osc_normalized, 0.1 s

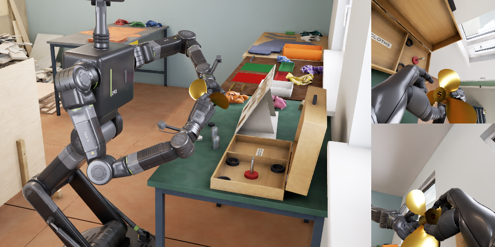R 435 15 1069, -6 100 0, 38 3 93, 20, tips 16 23 125, 14 70 125, 6 45 62, -10 43 56, -22 42 51. L 438 86 1068, -4 -100 2, -85 4 52, 39, tips 15 -10 124, 15 -84 125, 6 -43 74, -10 -40 66, -22 -39 60. Base. Camera 875 -1418 1556, -32 88 -36, 94 34 2

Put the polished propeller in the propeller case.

[0.000, 0.000, 0.000, 0.000, 0.000, 0.000, 0.91, 0.000, 0.000, 0.000, 0.000, 0.000, 0.000, 0.000, 0.000, 0.000, 0.000, 0.000, 0.000, 0.000, 0.000, 0.000, 0.004, -0.004, 0.001, -0.001, 0.052, 0.002, 0.19, 0.000, 0.000, 0.000, 0.000, 0.000, 0.000, 0.000, 0.000, 0.000, 0.000, 0.000, 0.000, 0.000, 0.000, 0.000, 0.000, 0.000, 0.000]
